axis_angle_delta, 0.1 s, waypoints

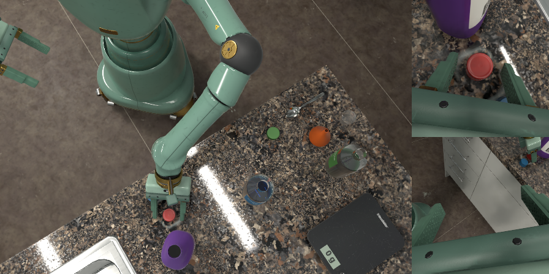R 399 -48 215, 9 79 -60, 88 22 42, 110. L 670 330 21, 66 10 -75, 14 -99 -1, 62. Camera 702 436 1125, -23 -5 -97, -22 98 0

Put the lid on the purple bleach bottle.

right position: 0.0 0.0 -0.1
left position: 0.0 0.0 0.1
